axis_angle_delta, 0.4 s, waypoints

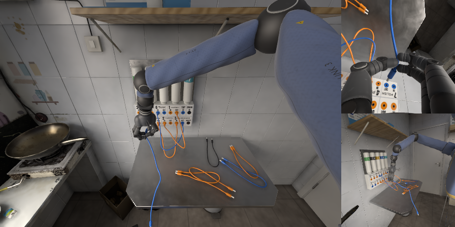R 685 230 280, 13 15 -98, -48 88 7, 0, tips 0 -12 160, 15 7 161, -15 7 160. Base. Head 7 31. Camera 147 10 773, 85 11 -52, 13 -99 0

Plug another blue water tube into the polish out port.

position: 12.3 3.5 -5.8; rotation: 0.14 0.25 0.96 5.5; thumb: 0.0 0.5 -0.3; index: 0.0 -0.5 -0.3; middle: 0.0 -0.3 -0.1
base: 0.0 0.0 0.0
head: -0.1 0.1
